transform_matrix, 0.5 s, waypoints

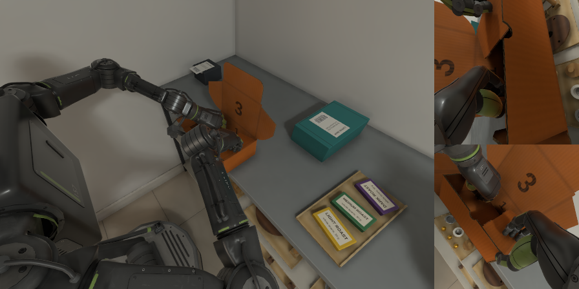R 474 -60 908, 8 2 -100, 90 42 8, 40, tips 16 21 124, 21 73 125, 3 78 124, -13 74 121, -28 76 109. L 555 98 839, 42 24 -87, -51 86 -1, 0, tips 14 -40 124, 20 -52 124, 3 -51 125, -13 -51 121, -28 -51 109. Base. Camera 249 -404 1428, 34 56 -75, 81 -58 -7
right matrix: -0.421 0.904 0.080 0.474 0.907 0.421 0.021 -0.060 -0.015 0.082 -0.997 0.908; gripper: 0.040; thumb: 0.016 0.021 0.124; index: 0.021 0.073 0.125; middle: 0.003 0.078 0.124; ring: -0.013 0.074 0.121; little: -0.028 0.076 0.109
left matrix: -0.748 -0.512 0.423 0.555 -0.452 0.859 0.240 0.098 -0.486 -0.011 -0.874 0.839; gripper: 0.000; thumb: 0.014 -0.040 0.124; index: 0.020 -0.052 0.124; middle: 0.003 -0.051 0.125; ring: -0.013 -0.051 0.121; little: -0.028 -0.051 0.109
base: 0.000 0.000 0.000

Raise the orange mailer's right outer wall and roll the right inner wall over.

right matrix: -0.654 0.724 -0.221 0.478 0.757 0.625 -0.191 -0.061 0.000 -0.292 -0.956 0.911; gripper: 0.043; thumb: 0.015 0.018 0.124; index: 0.021 0.076 0.125; middle: 0.004 0.076 0.125; ring: -0.013 0.078 0.121; little: -0.028 0.079 0.109
left matrix: -0.758 -0.515 0.400 0.551 -0.451 0.857 0.247 0.100 -0.470 0.007 -0.882 0.823; thumb: 0.020 -0.070 0.109; index: 0.020 -0.039 0.118; middle: 0.004 -0.043 0.120; ring: -0.012 -0.049 0.120; little: -0.028 -0.049 0.109
